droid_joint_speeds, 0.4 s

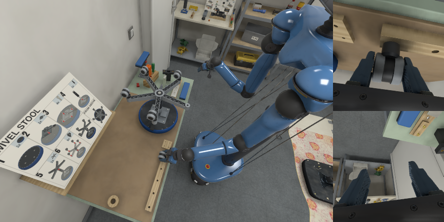R joints 23 -13 130 -23 -91 37, 366 -430 263, 23 -52 -82, 91 41 0, 72. L joints 21 -2 80 25 -42 -39, 536 321 63, 67 -5 -74, 8 100 0, 50. Torso joints 750. Base. Camera 508 678 1129, 7 -57 -82, -97 -22 7

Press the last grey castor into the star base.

[0.01, 0.00, 0.00, 0.00, 0.00, 0.00, 0.23, -0.11, -0.16, 0.61, -0.25, -0.38, 0.37, 0.57, 0.000, 0.000, 0.000, 0.000]
